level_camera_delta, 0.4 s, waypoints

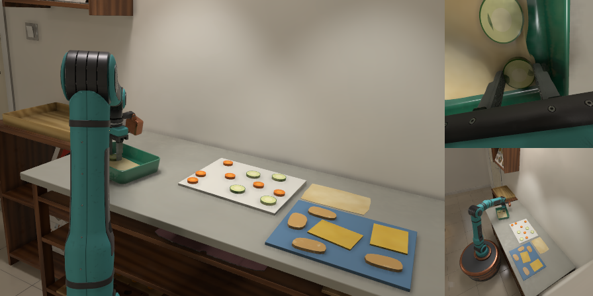R -376 576 1468, -1 100 0, -79 -1 62, 46. Camera 600, 2 33 94, 100 -7 0

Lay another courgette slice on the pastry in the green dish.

R500502499500500500512
